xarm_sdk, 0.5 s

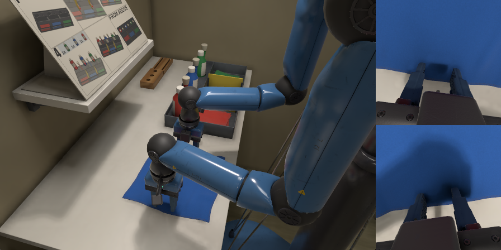R 370 -115 19, -1 0 -100, 100 -5 -1, 43. L 380 123 18, -1 0 -100, -100 5 1, 43. Base. Camera 211 593 704, 18 -77 -62, -97 -25 3
right.set_servo_cartesian([370.3, -115.1, 19.0, -179.5, -0.1, 87.0])
right.set_gripper_position(393)
left.set_servo_cartesian([380.2, 122.5, 17.9, 179.5, 0.0, -92.7])
left.set_gripper_position(392)
base.move(0.0, 0.0, 0.0)

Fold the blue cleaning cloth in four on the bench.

right.set_servo_cartesian([370.1, -115.4, 11.7, -179.6, -0.1, 87.0])
left.set_servo_cartesian([380.4, 122.4, 10.9, 179.6, -0.1, -92.7])
base.move(0.0, -0.1, 0.0)
